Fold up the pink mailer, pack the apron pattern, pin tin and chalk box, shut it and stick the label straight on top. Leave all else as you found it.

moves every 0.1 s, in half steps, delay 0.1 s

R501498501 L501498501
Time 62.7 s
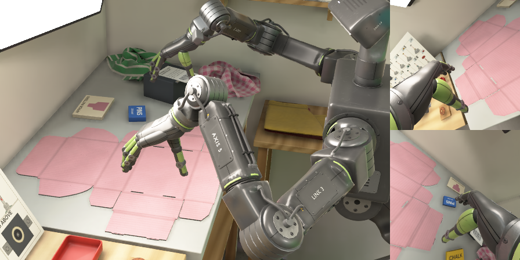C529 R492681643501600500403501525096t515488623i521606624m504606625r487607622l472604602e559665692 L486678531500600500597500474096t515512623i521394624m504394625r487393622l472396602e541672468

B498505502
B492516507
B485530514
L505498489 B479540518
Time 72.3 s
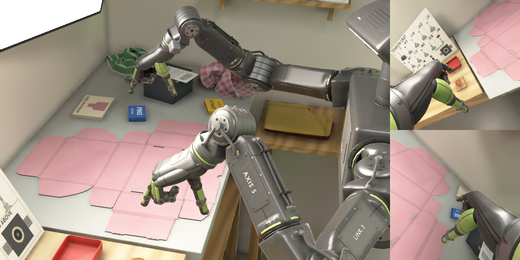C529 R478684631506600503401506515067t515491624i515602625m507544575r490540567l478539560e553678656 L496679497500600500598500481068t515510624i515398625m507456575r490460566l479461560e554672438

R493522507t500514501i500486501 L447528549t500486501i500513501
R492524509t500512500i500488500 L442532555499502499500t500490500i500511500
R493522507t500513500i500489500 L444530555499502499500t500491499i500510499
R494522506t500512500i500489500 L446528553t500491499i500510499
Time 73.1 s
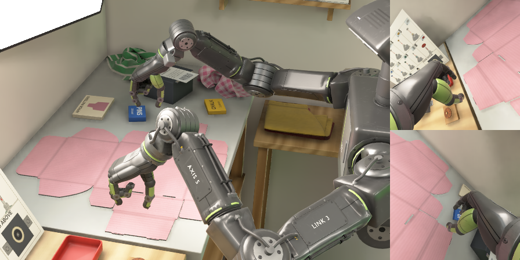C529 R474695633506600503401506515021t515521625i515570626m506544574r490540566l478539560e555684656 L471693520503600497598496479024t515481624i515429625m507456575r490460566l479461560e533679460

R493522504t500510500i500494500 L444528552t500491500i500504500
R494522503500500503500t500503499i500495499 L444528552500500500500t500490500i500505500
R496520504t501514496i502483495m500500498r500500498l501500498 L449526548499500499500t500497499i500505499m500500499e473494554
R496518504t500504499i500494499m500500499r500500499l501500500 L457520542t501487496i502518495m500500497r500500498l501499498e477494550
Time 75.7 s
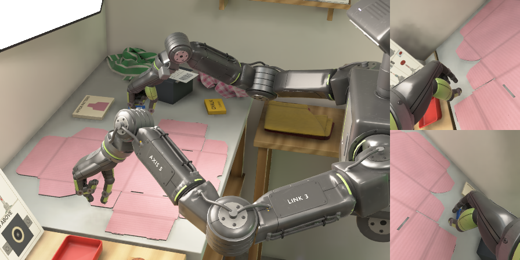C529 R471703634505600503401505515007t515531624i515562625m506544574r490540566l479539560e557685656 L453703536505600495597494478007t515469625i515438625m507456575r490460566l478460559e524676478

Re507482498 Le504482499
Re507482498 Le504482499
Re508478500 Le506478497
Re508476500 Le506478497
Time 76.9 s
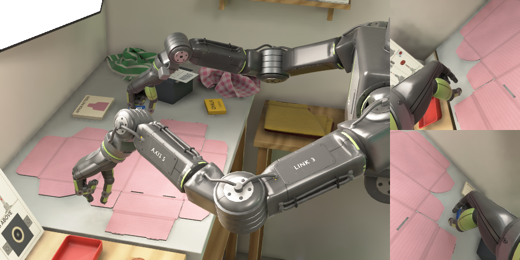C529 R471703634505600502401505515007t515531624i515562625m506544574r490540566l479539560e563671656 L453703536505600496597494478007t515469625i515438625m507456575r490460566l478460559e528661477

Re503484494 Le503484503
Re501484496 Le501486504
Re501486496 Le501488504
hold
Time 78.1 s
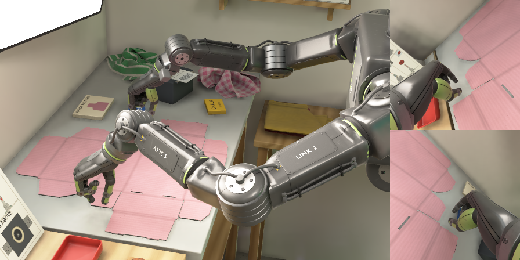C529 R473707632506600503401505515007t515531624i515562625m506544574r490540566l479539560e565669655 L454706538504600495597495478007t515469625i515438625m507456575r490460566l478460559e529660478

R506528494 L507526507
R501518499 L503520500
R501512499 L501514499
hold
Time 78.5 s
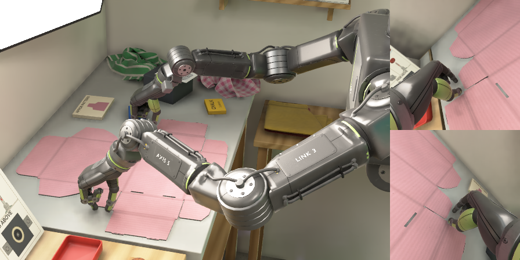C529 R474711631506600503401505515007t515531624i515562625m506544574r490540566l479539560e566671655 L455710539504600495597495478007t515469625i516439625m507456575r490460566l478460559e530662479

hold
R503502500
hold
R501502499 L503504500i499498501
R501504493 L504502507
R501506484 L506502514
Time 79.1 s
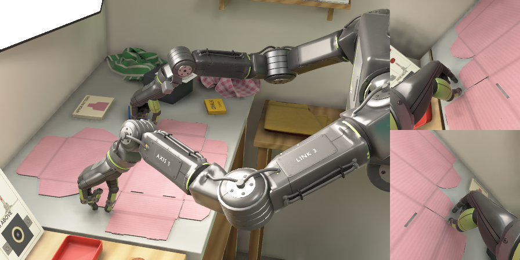C529 R474711631505600503401505515007t515531624i515562625m507544574r490540566l479539560e566672654 L455710539503600495597496478006t515469625i515439625m507456575r490460566l478460559e530662479

R500506480i500501501 L506502517i499497501
R500504483 L505502515
R500498486t503501500i500502501 L504496513
R501494487i500503501 L506490511i500498500
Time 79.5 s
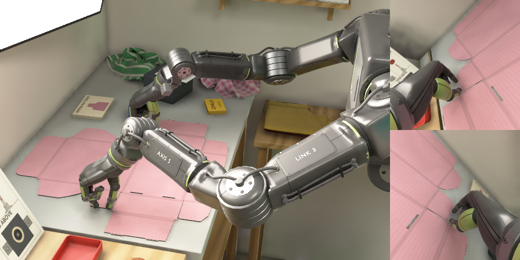C529 R473711629505600504401505515007t511530624i515561625m507544574r490540566l479539560e565672653 L455710541503600495598495479007t515469625i515438626m507456574r490460566l478460559e529662481

R501486487t507502500 L506484511
R501476487 L504476513i500501499
R500466483t508501500i500502500 L507468515i500503499
R498460479t501500500 L507462521503502500500
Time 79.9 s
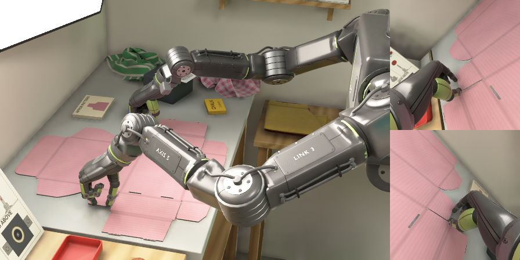C529 R473709629506600504401506516007t516532624i515564626m507544574r490540566l479539560e564670653 L455707542504600494598495479009t515469625i515434626m507456575r490460566l478460559e529661481

R498458473t498500500 L508458527i501504499e490480513
R498464473 L508464527i501505499e490480513
R503488500i500499499 L504490499
R508518530i500499499 L499520469i501505499
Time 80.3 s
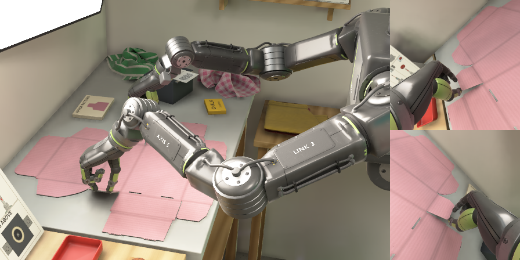C529 R473701626505600504401505516007t515532624i515564626m507544574r490540566l479539560e563668653 L456699545503600495598496479008t515469625i515436626m507456575r490460566l478460559e528657482

R508542532i500499500 L497542466
R505550515 L500550483i500499500
R504536504 L503534494
L503510500
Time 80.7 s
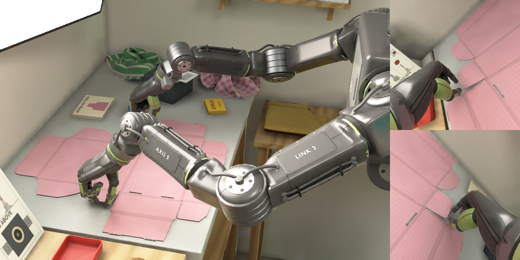C529 R474710631506600503401506515007t515532624i515563626m507544574r490540566l479539560e566671654 L455709540504600495598495478007t515469625i516439625m507456574r490460566l478460559e530661479

hold
hold
R495498485 L499498513
R490496470500502500500 L496496524
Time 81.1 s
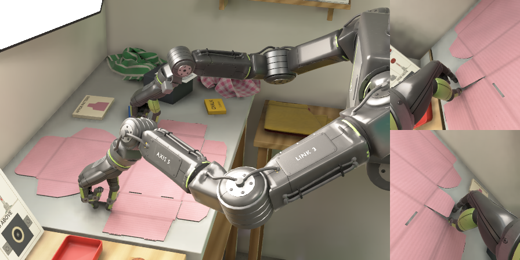C529 R474711631506600503401505515007t515532624i515563626m507544574r490540566l479539560e566671653 L455709540504600495598495478007t515469625i516438625m507456574r490460566l478460559e530661480

R492478470 L499478524500502500500
R497458469t501500500i500499500 L506458525
R501454462 L513454535
R502462458497496500500e483484492 L516460538i500500501
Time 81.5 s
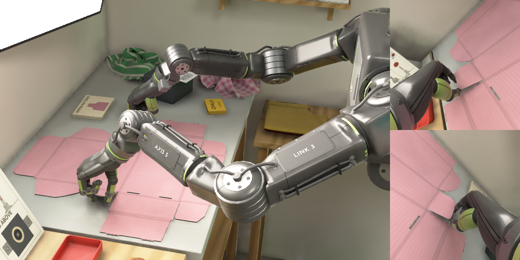C529 R472705627505600503402505517007t514531624i515563626m507544574r490540566l479539560e562669651 L455704543504600495598495479007t514469625i515438625m507456575r490460566l478460559e528659483

R499472458494488500500 L516470538506510497500
R496478458490480499500 L512476539510518496500
R496484455487478499500i501498499 L511484541511522497500
R495492453489478500500 L511490544511522497500i500502499
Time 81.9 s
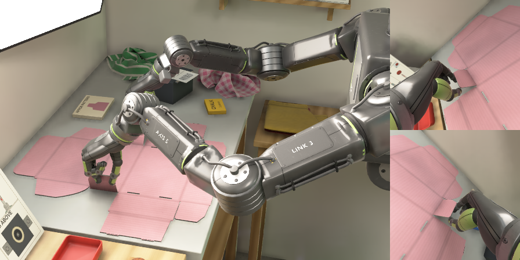C529 R471699619505600500401505510007t515532624i515563626m507544574r490540566l479539560e560667650 L457698550505600498596495472008t515469625i515436626m507456574r490460566l478460559e527658484

R492496456489478500500i500498499 L511498544510522496500
R494500458489478500500i500499500 L509502542511522494500e495498520
R492508459489478500500 L508508541511522494500
R492518459487480499500 L508516541510520496500
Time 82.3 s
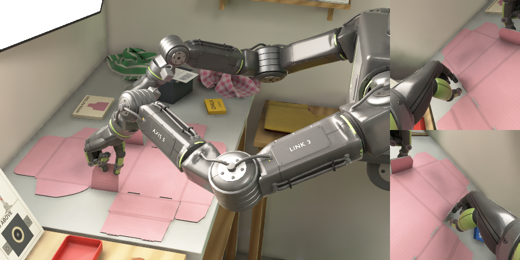C529 R470699609506600492400506493006t515532624i516561625m507544574r490540566l479539560e558667647 L459698560509600505590494456007t515469625i515438625m507456574r490460566l478460559e526658488

R494526463487480499500i500501500 L506526537510520496500
R495532470487478499500 L505532530511520494500i500499500
R495532479489478497500 L503532520511520494500
R497522489489482497500i499502500 L502522510510520496500
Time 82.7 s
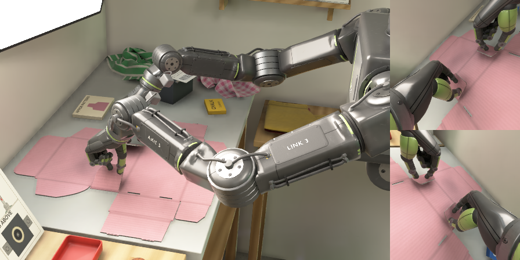C529 R468706601510598483403505474006t515532624i516561625m507544574r490540566l479539560e556669641 L460704569515598511580494441007t515469625i515439625m507456575r490460566l478460559e526661495

R499488501493488499500i499502501 L500488500506512497500
R505454515 L500454486i499498501
R509436531 L497436469500500500500
R514436544 L495434456i500499500
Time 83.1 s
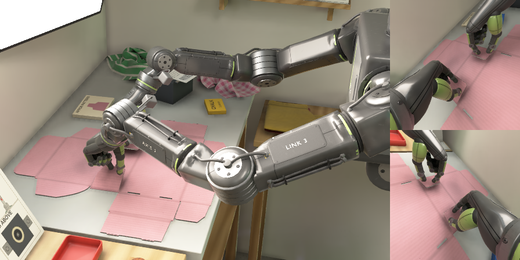C529 R468702602512597480406505467007t515532624i515563626m507544574r490540566l479539560e556666644 L459700568518597513576495435007t515469625i515437626m507456575r490460566l478460559e525658493

R512434548 L495434451
R518442548501502499500 L500440450i500501500
R550462540506510500500 L531462444496490501500e513488435
R587484531510520501500 L570486439490480504500
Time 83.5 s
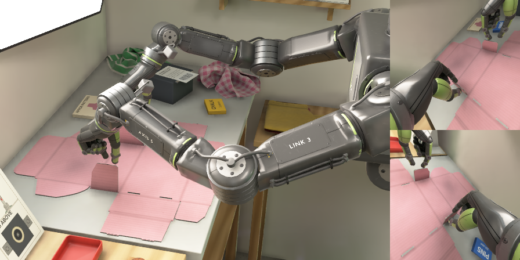C529 R471689612512597481405506469007t515532624i515563626m507544574r490540566l479539560e559663652 L459687557518598513576495436007t515469625i515438626m507456575r490460566l478460559e526654482

R608496526513524501500 L592496436487478504500
R612500525514524500500e573518562 L596498437487476504500
R611510520514524500500 L595510442487474504500
R609522516514526500500 L595524444486476506500
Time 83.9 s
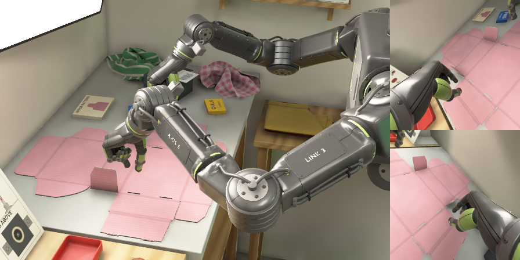C529 R493688618508599489401506486007t515532624i515563626m507544574r490540566l479539560e576668666 L477687543511599507587494451007t515469625i515438626m507456574r490460566l478460559e536656462

R606536511514526500500 L595536450485476505500
R602544507514524500500 L594542457486476503500
R589542503513522498500 L581540464489478503500
R574534501510518498500 L566534472490482504500
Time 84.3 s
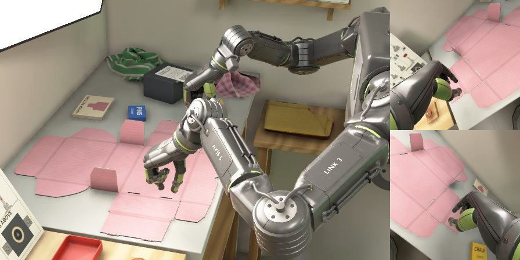C529 R513695621506600497400506503007t515532624i515563626m507544574r490540566l479539560e588672671 L495694533506600500594494466007t515469625i515438626m507456574r490460566l478460559e544657454

R555528500507514498500 L551528479492486503500
R541520501506510500500 L539520485494490500500
R523510500 L521510493497494500500
R511502500501502499500 L508502497
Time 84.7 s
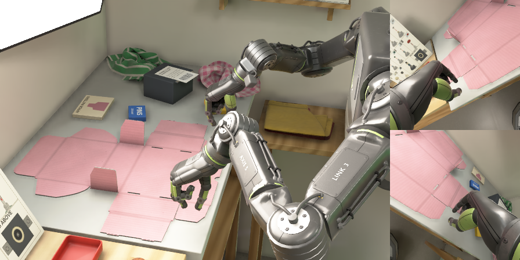C529 R526702621505600502401505515007t515532624i515563626m507544574r490540566l479539560e596674673 L507700528504600496597495477007t515469625i515438626m507456574r490460566l478460559e549660450

R503500500
hold
hold
hold
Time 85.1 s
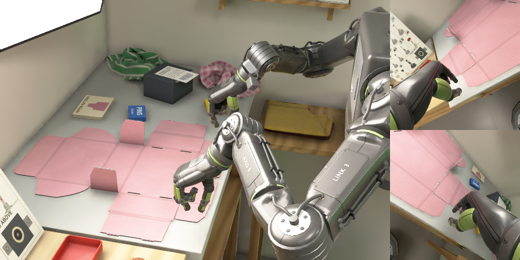C529 R527702622506600503401506516007t515532624i515563626m507544574r490540566l479539560e596674673 L507700527504600495597495478007t515469625i515438626m507456574r490460566l478460559e549660450

R503524491 L497524500500502500500
R502548483501502501500 L493548502
R501548487 L497550500
R501534493 L500536500
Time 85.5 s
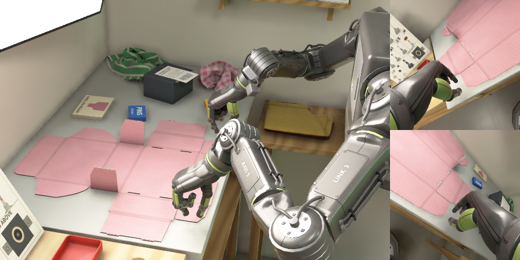C529 R527707620506600503401506516007t515532624i515563626m507544574r490540566l479539560e597677671 L506706528504600495597495477007t515469625i515438626m507456574r490460566l478460559e550662450

R500518492 L503518506
R501508484 L505504515
R501508482 L507504518i500499500
R500506483i500501500 L505502515i500498500
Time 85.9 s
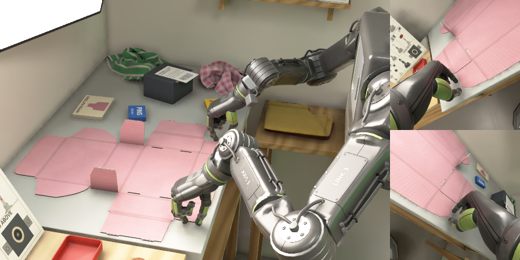C529 R526711618505600503402504517006t515532624i515562625m507544574r490540566l479539560e596680669 L506710530504600495597496477007t515469625i515439625m507456574r490460566l478460559e550665452

R501502484 L506498514e490500507
R501494484 L506492514
R500486483 L505482515
R498478484 L505476515503504500500
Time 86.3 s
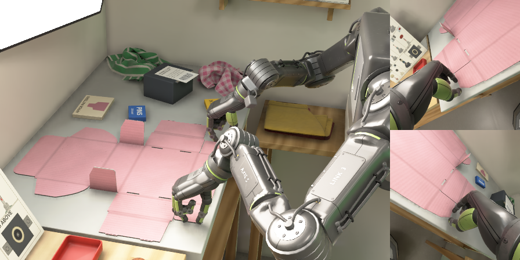C529 R526711617506600505402505518007t515532624i515563626m507544574r490540566l479539560e595680668 L506710530504600494598495479008t515469625i515436626m507456575r490460566l478460559e549664452

R500470480 L509468520
R498464476e473492493 L510462524
R498460470i501498499 L509460531i501504499
R498466470494496500500i501498499 L509468528
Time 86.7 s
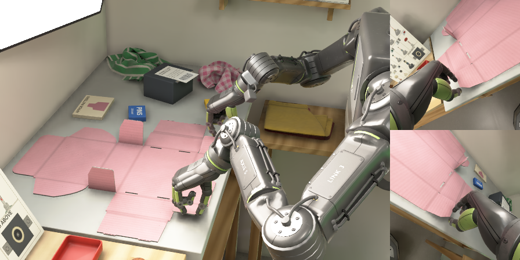C529 R526705616506600505402505519007t515532624i515564626m507544574r490540566l479539560e592679668 L506704531503600493598496479009t515469625i515435626m507456575r490460566l478460559e547663453

R503490497i501497499 L506492503i501504499
R509520525 L499520472i501504499
R510544530 L499544469
R507550515 L500552483i499500500
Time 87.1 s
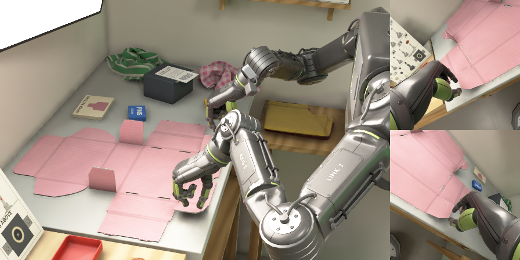C529 R526705617506600503402505517006t515532624i516562625m507544574r490540566l479539560e595678670 L506703529504600495597495477007t515469625i516439625m507456574r490460566l478460559e549662451

R503534506i500501501 L503536494i499499501
R500512503
R501500501 Li500499500
hold
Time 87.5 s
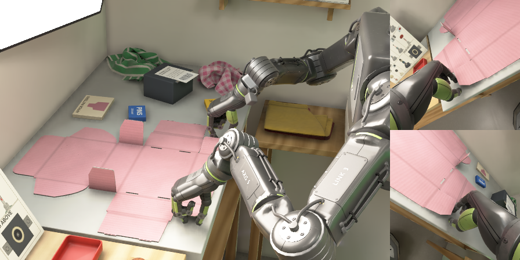C529 R526711619506600503402505517007t515532624i516562626m507544574r490540566l479539560e597679670 L506709528504600495597495477007t515469625i515438626m507456574r490460566l478460559e551664450

R503498497i499500500 L501498501
R497498483 L499498513500502500500
R492496468500502500500 L498496523
R494478469 L500478523
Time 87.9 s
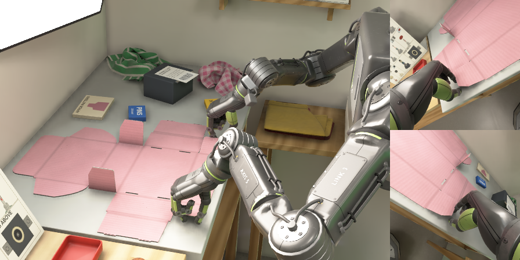C529 R526711617506600503402505518007t515532624i515563626m507544574r490540566l479539560e596679669 L505709529504600494597495477007t515469625i515438625m507456575r490460566l478460559e550664451

R495460468 L508460530
R495458462i500498499 L512458537i500501500e472494523
R495464459 L512466539503506497500
R494472458494488497500 L511474538504512496500
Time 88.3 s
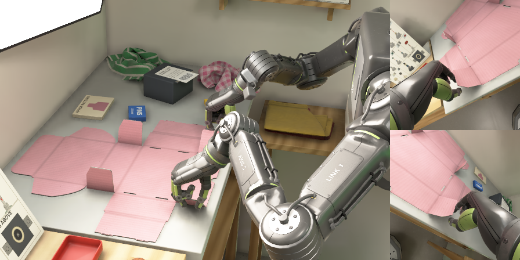C529 R524702611505600503402504519007t515532624i515562625m507544574r490540566l479539560e587680664 L506700535503600496597496476007t515469625i515437625m507456575r490460566l478460559e545663456

R494480458490480499500i500499500 L511478538508520494500i500501500
R494488458489476500500 L512486542511522494500
R492492456489476500500 L512492545511522494500
R491496458489478500500 L511498544510522496500
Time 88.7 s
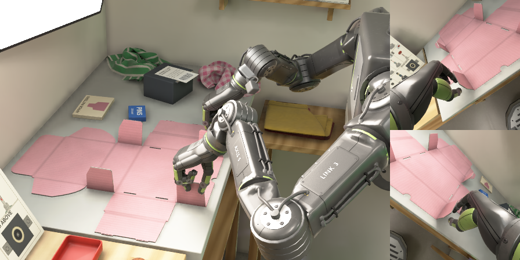C529 R522699602505600496400505503006t515532624i515562625m507544574r490540566l479539560e584681661 L508697544507600502592495462007t515469625i515438625m507456574r490460566l478460559e543663459

R492502459489480500500 L509502542511522497500
R492510459487478499500e496502493 L509510542511522494500
R491518461487478499500e497504494 L509518542511522494500
R489526465487480499500i500501500 L508526538511522494500
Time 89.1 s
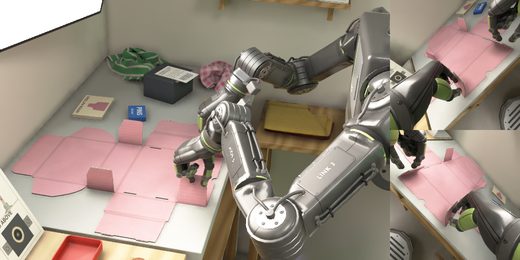C529 R520701593507599488401506487006t515532624i515561625m507544574r490540566l479539560e582682659 L510700553511599508585495447007t515469625i515438625m507456574r490460566l478460559e542666462

R492532470487480499500 L505532530511520494500
R494530480487480499500 L503530520510520493500
R498524490490480499500 L503524511508518494500
R500490503493488499500 L500490500506512497500i500499501
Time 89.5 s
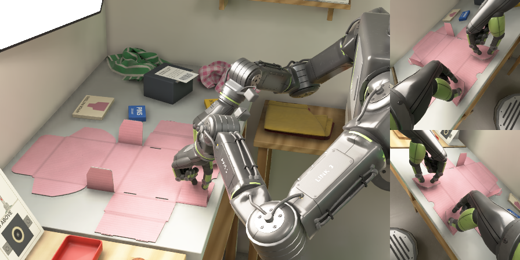C529 R519708588511598481404506471006t515532624i515562625m507544574r490540566l479539560e584683659 L511706558518598512575494434007t515469625i515439625m507456574r490460566l478460559e543668463

R505454515 L497454486e493470485
R509436531 L494436469i500499500
R512436542 L494436458
R512438548 L493436452
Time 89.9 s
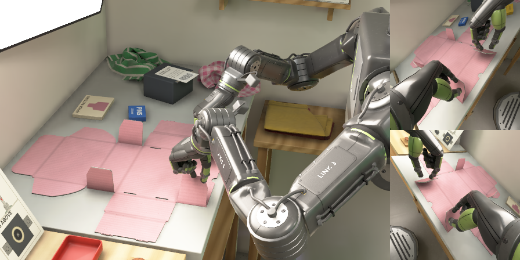C529 R520698592512597480405505470006t515532624i516562625m507544574r490540566l479539560e584680662 L509697553518597513574495433007t515469625i515438626m507456574r490460566l478460559e542663459

R510442554503502500500 L486440448500498500500
R493460577507512501500 L461460434494486503500
R475484598513524501500 L435484421487476504500
R465498611517530500500 L422498414485470507500
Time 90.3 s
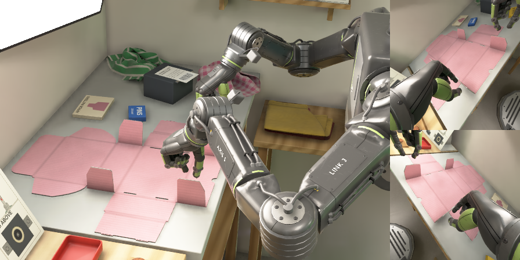C529 R518688610509598484402506479006t515532624i516562625m507544574r490540566l479539560e587671672 L501687538515598510580494440007t515469625i515438626m507456575r490460566l478460559e545654450

R461508613518532501500 L419508417483468509500
R460524605518532501500 L421524421483468509500
R459538597517530502500 L422538428485470510500
R463544581516526501500 L434544442486474509500
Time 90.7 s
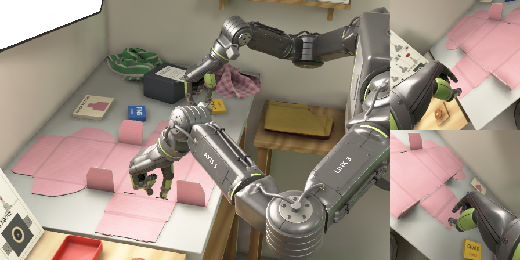C529 R509693633507600495400507503006t515532624i515562625m507544574r490540566l479539560e591668675 L482692521508600502592493462007t515469625i515438626m507456575r490460566l478460559e547653449

R469542564513522501500 L447542454489478506500
R475532546510518501500 L460534467492482506500
R485522533507512501500 L471524478493488504500
R495512517504506501500 L486512489496494504500
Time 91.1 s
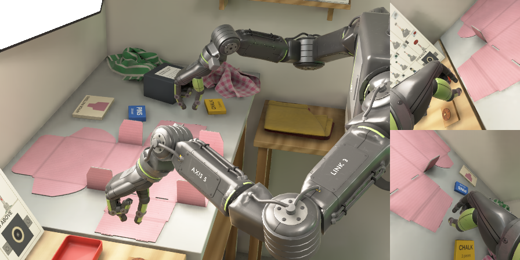C529 R503701645506600502402506517006t515532624i515562625m507544574r490540566l479539560e590669674 L472700513505600496597494475007t515469625i515437626m507456575r490460566l478460559e545656451

R500504506
L503498500
hold
R501502499501498501500 L500502500500502500500
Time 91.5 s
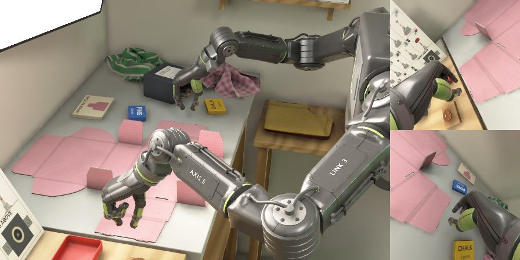C529 R503702646506600502402506518006t515532624i515562625m507544574r490540566l479539560e591669674 L472700512504600495597495476007t515469625i515437626m507456575r490460566l478460559e546656451

R500524497501490501500 L496524499500512500500
R501546496500486500500 L493546499500520500500e501506501
R503548497500496500500 L494548500500510500500
R501534496500508500500 L499532501500494500500
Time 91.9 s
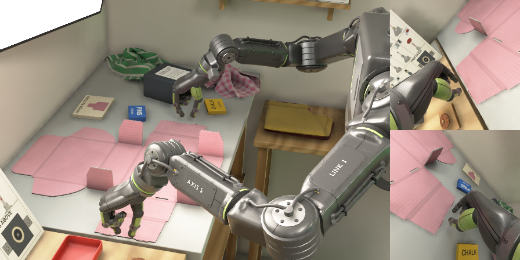C529 R502710645506600503401505512006t515532624i515562625m507544574r490540566l479539560e592672674 L470708512504600495594495467007t515469625i515437626m507456575r490460566l478460559e546657451

R500516492 L504516510500492500500
R498504484 L506504514
R500504480 L506498517
R498502482 L506496520
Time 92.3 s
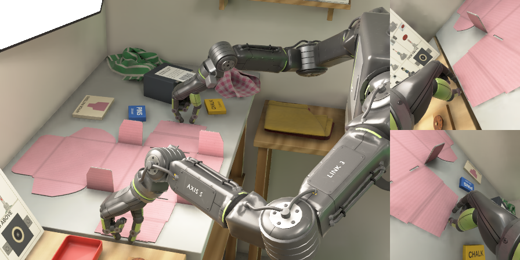C529 R502711643506600503401505516006t515532624i516561625m507544574r490540566l479539560e591674672 L471710513504600494596495472008t515469625i515437626m507456575r490460566l478460559e545659453

R500496489499496499500i500502501 L506490523503506500500i500501500
R501486493497492500500 L506482523503510500500
R501472490499484501500i500502501 L508468524503516500500
R500462480497480500500 L508462524503520500500
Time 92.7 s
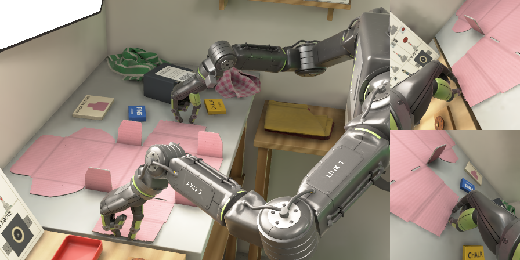C529 R502709643506600505401505511006t515532624i515563626m507544574r490540566l479539560e591672672 L470707514503600493594495467008t515469625i515437626m507456575r490460566l478460559e545658453

R498460473493480502500t500499500 L509460528507522498500
R495464468489480500500 L511464532511522494500i500501499
R494468461484482499500 L512470539515518493500
R493472455482484499500 L514474544515514493500
